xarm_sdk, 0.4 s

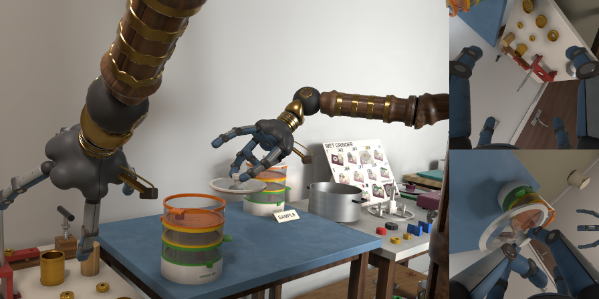R 474 -17 239, 30 67 -67, 28 61 74, 56, tips 0 34 121, 24 -1 184, 0 110 179, -23 -1 183. L 523 468 261, 72 -26 -64, -60 22 -77, 195, tips 0 110 179, 110 0 179, 0 -110 179, -110 0 179. Base. Camera -137 949 480, 56 -81 -16, -82 -57 5
right.set_servo_cartesian([474.1, -17.4, 239.2, 132.3, 0.0, 155.6])
right.set_gripper_position(244)
right.move_thumb(0.0, 34.0, 121.3)
right.move_index(23.7, -0.6, 183.7)
right.move_middle(0.0, 109.7, 178.8)
right.move_ring(-22.8, -1.2, 183.4)
left.set_servo_cartesian([523.4, 468.0, 261.0, -129.7, -0.1, -109.9])
left.set_gripper_position(850)
left.move_thumb(0.0, 109.7, 178.8)
left.move_index(109.8, 0.0, 178.8)
left.move_middle(0.0, -109.8, 178.8)
left.move_ring(-109.8, 0.0, 178.8)
base.move(0.0, 0.0, 0.0)

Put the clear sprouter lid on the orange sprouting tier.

right.set_servo_cartesian([506.6, 87.2, 238.7, 132.1, 0.1, 155.7])
right.set_gripper_position(246)
right.move_thumb(0.0, 33.9, 121.3)
right.move_index(10.7, -0.6, 178.2)
right.move_middle(0.0, 110.0, 178.7)
right.move_ring(-10.5, -0.6, 178.2)
left.set_servo_cartesian([523.5, 468.0, 260.9, -129.7, -0.1, -109.9])
base.move(0.0, -0.1, 0.0)
